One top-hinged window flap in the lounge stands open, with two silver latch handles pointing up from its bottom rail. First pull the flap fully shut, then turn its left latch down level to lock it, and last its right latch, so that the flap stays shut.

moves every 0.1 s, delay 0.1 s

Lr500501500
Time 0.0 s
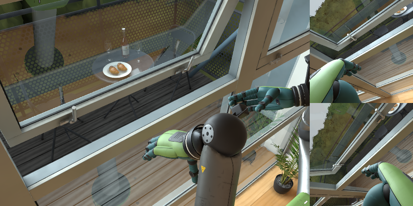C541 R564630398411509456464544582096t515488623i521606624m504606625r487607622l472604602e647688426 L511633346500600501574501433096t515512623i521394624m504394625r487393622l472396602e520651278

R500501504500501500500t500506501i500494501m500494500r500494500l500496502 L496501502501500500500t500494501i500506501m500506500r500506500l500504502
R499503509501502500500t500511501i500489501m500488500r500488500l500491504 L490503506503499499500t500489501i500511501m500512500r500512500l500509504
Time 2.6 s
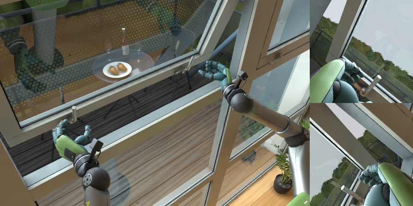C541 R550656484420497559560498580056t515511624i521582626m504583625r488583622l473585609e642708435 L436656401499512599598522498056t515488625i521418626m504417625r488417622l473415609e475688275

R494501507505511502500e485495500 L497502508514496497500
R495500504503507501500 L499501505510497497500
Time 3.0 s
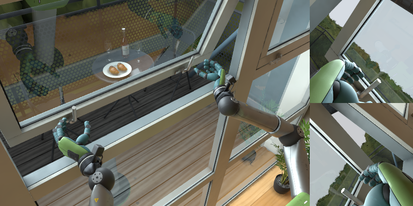C541 R548656486427492568568495573056t515511624i521582626m504583625r488583622l473585609e637706435 L435656403495498600598518505056t515488625i521418626m504417625r488417622l473415609e472693279

L500500500
hold
Rt500501500l500499500 Lm500501500l500501500
R496500503t500505500i500496500m500495500r500495500l500495500 L499500505t500496500i500505500m500505500r500505500l500505500
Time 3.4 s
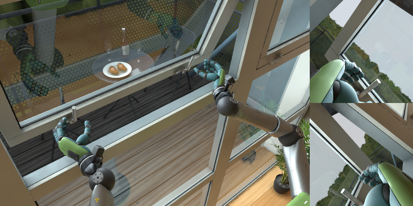C541 R548656486428492568569494572056t515511624i521582626m504583625r488583622l473585609e637706435 L435656403495496600598518505056t515488625i521418626m504417625r488417622l473415609e472693279

R491500508l500495500 L498499512m500505500l500505500e499503513
R485501513t500505500i500495500m500495500r500495500l500495500 L497499518t500495500i500505500m500505500r500505500l500505500e500503519
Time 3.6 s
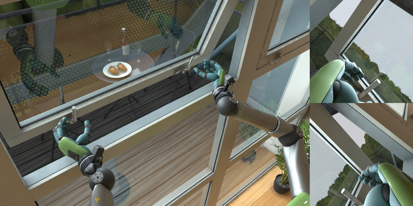C541 R547656487428492568569494572054t515513624i521581626m504582625r488582622l473583609e636706435 L435656404495496600598518505054t515488625i521419626m504419625r488418622l473417609e472693280

R483501515500500501500t500504500i500495500m500495500r500495500l500495500 L496500520t500496500i500506500m500505500r500505500l500505500
R482500515t500504500i500494500m500495500r500495500l500495500 L497499521t500496500i500506500m500505500r500505500l500505500
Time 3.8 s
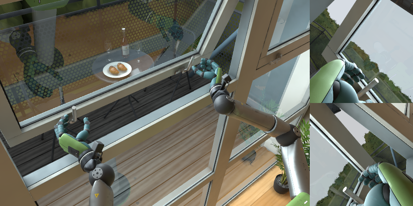C541 R544656490428492568569494572047t515516624i521578626m504578625r488578622l473579609e633706435 L434656408495497600598517505047t515485625i521423626m504423625r488422622l473420609e472694284

R483500515t500504500i500494500m500495500r500495500l500495500 L497499521500499501500t500496500i500506500m500505500r500505500l500505500
R486500512t500504500i500494500m500495500r500495500l500495500 L498499517t500495500i500506500m500505500r500505500l500505500
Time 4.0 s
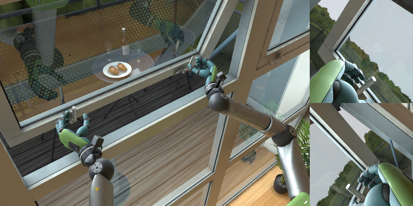C541 R540656493427491568569495572041t515518624i521575626m504574625r488575622l473576609e629706435 L433655412495497600598518505041t515482625i521427626m504426625r488425622l473424609e472694289

R491500508t500504500i500493500m500495500r500495500l500495500 L499499512500500500500t500495500i500506500m500505500r500505500l500505500
R496499504t500504500i500493500m500495500r500495500l500495500 L499499506t500495500i500507500m500505500r500505500l500505500
